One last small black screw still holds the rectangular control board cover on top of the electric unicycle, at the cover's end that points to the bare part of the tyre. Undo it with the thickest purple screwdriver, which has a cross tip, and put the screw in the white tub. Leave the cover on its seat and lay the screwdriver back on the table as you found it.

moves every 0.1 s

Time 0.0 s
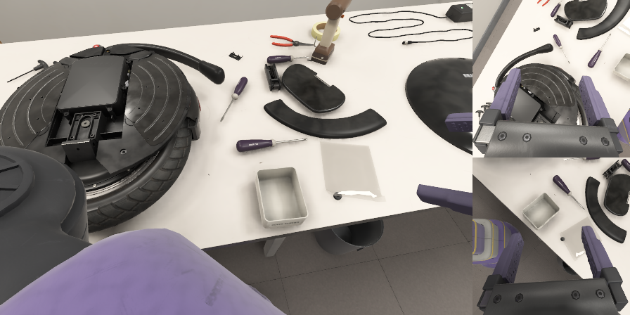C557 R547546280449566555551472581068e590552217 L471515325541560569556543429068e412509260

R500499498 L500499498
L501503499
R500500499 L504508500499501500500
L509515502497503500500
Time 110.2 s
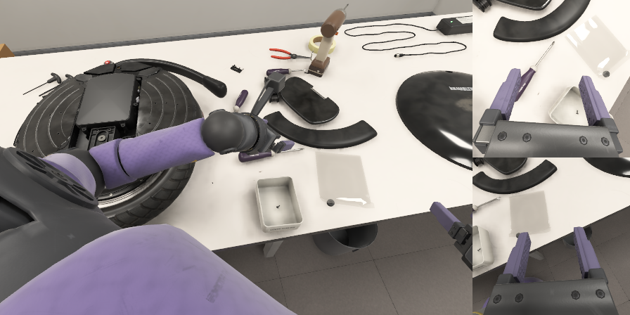C557 R586589284514553584599500483050e566580192 L522600331558564550566500425068e442574289

hold
hold
hold
hold
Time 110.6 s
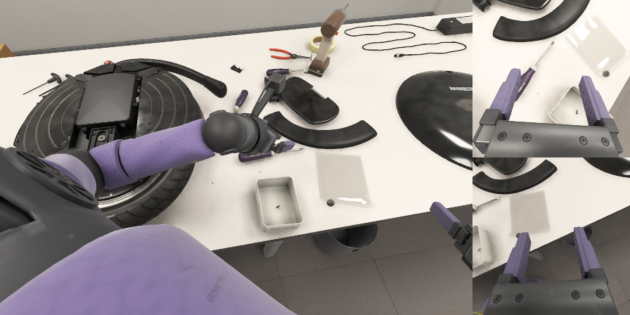C557 R586589284514553584599500483050e566580192 L522600330557564550566500425068e442574288

hold
hold
hold
hold
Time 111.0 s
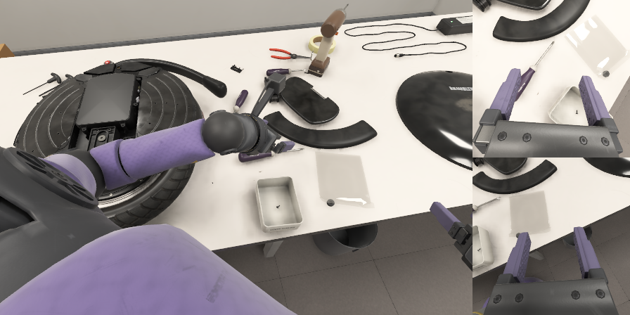C557 R586589284514553584599500483050e566580192 L522600330557564550566500425068e442574288

done
